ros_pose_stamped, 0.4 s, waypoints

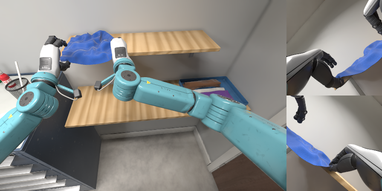R 604 32 349, 82 4 -57, 57 2 82, 0, tips 14 42 125, 20 52 126, 5 49 126. L 594 228 363, 93 -1 -38, -38 1 -93, 49, tips 15 -13 125, 21 -77 125, 5 -78 125. Base. Camera 124 -9 613, 67 -8 -74, -12 -99 0
right_pose: {position: {x: 0.6036, y: 0.0319, z: 0.3495}, orientation: {x: 0.612, y: 0.639, z: 0.337, w: 0.321}}
right_gripper: {position: 0.0000}
right_thumb: {thumb_x: 0.0145, thumb_y: 0.0416, thumb_z: 0.1255}
right_index: {index_x: 0.0200, index_y: 0.0516, index_z: 0.1260}
right_middle: {middle_x: 0.0046, middle_y: 0.0492, middle_z: 0.1265}
left_pose: {position: {x: 0.5944, y: 0.2281, z: 0.3632}, orientation: {x: -0.583, y: 0.589, z: -0.395, w: 0.395}}
left_gripper: {position: 0.0491}
left_thumb: {thumb_x: 0.0154, thumb_y: -0.0134, thumb_z: 0.1246}
left_index: {index_x: 0.0212, index_y: -0.0772, index_z: 0.1255}
left_middle: {middle_x: 0.0045, middle_y: -0.0778, middle_z: 0.1254}
base: {forward: 0.0000, left: 0.0000, turn_left: 0.000}

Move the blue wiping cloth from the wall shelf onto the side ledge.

right_pose: {position: {x: 0.6039, y: 0.0319, z: 0.3464}, orientation: {x: 0.613, y: 0.640, z: 0.335, w: 0.319}}
right_thumb: {thumb_x: 0.0178, thumb_y: 0.0656, thumb_z: 0.1160}
right_index: {index_x: 0.0194, index_y: 0.0335, index_z: 0.1180}
right_middle: {middle_x: 0.0049, middle_y: 0.0396, middle_z: 0.1215}
left_pose: {position: {x: 0.5933, y: 0.2280, z: 0.3585}, orientation: {x: -0.583, y: 0.589, z: -0.395, w: 0.395}}
left_gripper: {position: 0.0362}
left_thumb: {thumb_x: 0.0154, thumb_y: -0.0196, thumb_z: 0.1246}
left_index: {index_x: 0.0212, index_y: -0.0692, index_z: 0.1255}
left_middle: {middle_x: 0.0045, middle_y: -0.0698, middle_z: 0.1254}
base: {forward: -0.0001, left: -0.0002, turn_left: 0.000}
